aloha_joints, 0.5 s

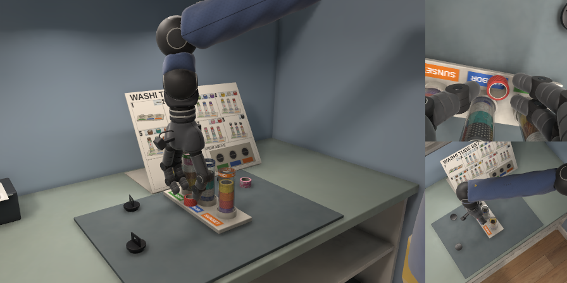R joints 87 15 -112 80 -70 -3 140, 832 -31 70, 4 -7 -100, 96 28 2, 39, tips 0 -32 177, 15 30 178, -15 30 178. Torso joints 852. Base. Camera 80 304 442, 84 -45 -29, -47 -88 1
[1.524, 0.260, -1.960, 1.401, -1.219, -0.049, 2.441, 0.26, 0.000, -0.032, 0.177, 0.015, 0.030, 0.178, -0.015, 0.030, 0.178, 0.852, 0.000, 0.000, 0.000]

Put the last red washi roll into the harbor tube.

[1.516, 0.262, -1.962, 1.395, -1.213, -0.054, 2.434, 0.26, 0.000, -0.032, 0.177, 0.015, 0.030, 0.178, -0.015, 0.030, 0.178, 0.852, 0.000, 0.000, 0.000]
